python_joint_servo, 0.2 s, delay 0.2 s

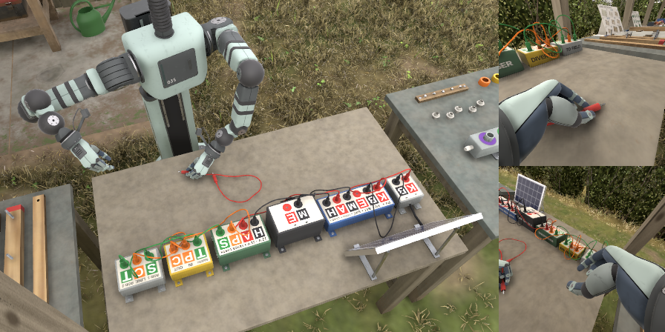R joints 136 109 87 126 84 -19 -46, 348 -367 255, 6 52 -85, 99 -11 0, 14, tips 13 21 104, 13 58 105, 5 36 62, -9 33 56. L joints 103 -9 17 105 -41 17 -21, 348 -123 11, -45 -55 -70, -77 64 -1, 2, tips 14 -28 105, 13 -49 106, 5 -37 61, -8 -34 55. Torso joints 712. Base. Camera 1195 -384 1238, -49 32 -81, 54 84 0
right.servo_j([2.380, 1.898, 1.515, 2.207, 1.459, -0.326, -0.803])
right.gripper.move(0.014)
right.move_thumb(0.013, 0.021, 0.104)
right.move_index(0.013, 0.058, 0.105)
right.move_middle(0.005, 0.036, 0.062)
right.move_ring(-0.009, 0.033, 0.056)
left.servo_j([1.800, -0.153, 0.289, 1.831, -0.710, 0.305, -0.365])
left.gripper.move(0.002)
left.move_thumb(0.014, -0.028, 0.105)
left.move_index(0.013, -0.049, 0.106)
left.move_middle(0.005, -0.037, 0.061)
left.move_ring(-0.008, -0.034, 0.055)
torso.move(0.712)
base.move(0.000, 0.000, 0.000)

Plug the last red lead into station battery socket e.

right.servo_j([2.380, 1.898, 1.516, 2.208, 1.459, -0.327, -0.802])
right.gripper.move(0.015)
right.move_thumb(0.013, 0.020, 0.104)
right.move_middle(0.005, 0.036, 0.063)
right.move_ring(-0.009, 0.034, 0.055)
left.servo_j([1.824, -0.152, 0.295, 1.852, -0.704, 0.308, -0.359])
left.gripper.move(0.000)
left.move_thumb(0.014, -0.041, 0.100)
left.move_index(0.016, -0.035, 0.101)
left.move_middle(0.005, -0.037, 0.057)
left.move_ring(-0.008, -0.034, 0.051)
